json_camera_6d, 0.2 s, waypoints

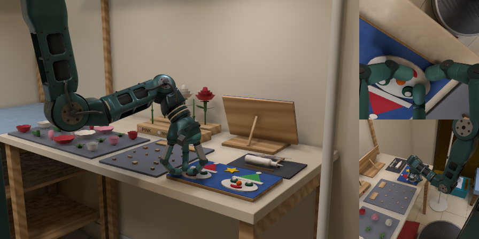R 14 150 1049, 2 98 21, -83 -10 55, 19, tips 0 -18 136, 16 9 136, -16 9 136. Base. Camera 387, -2 -98 -21
{"arm": {"position": [0.014, 0.150, 1.049], "rotation": [-0.560, 0.183, -0.808, -0.828, -0.101, 0.551], "gripper": 0.019, "thumb": [0.000, -0.018, 0.136], "index": [0.016, 0.009, 0.136], "middle": [-0.016, 0.009, 0.136]}, "base": [0.000, 0.000, 0.000]}

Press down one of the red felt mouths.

{"arm": {"position": [0.014, 0.145, 1.049], "rotation": [-0.560, 0.180, -0.809, -0.828, -0.106, 0.550], "gripper": 0.022, "thumb": [0.000, -0.022, 0.140], "index": [0.016, 0.009, 0.136], "middle": [-0.016, 0.009, 0.136]}, "base": [0.000, 0.000, 0.000]}
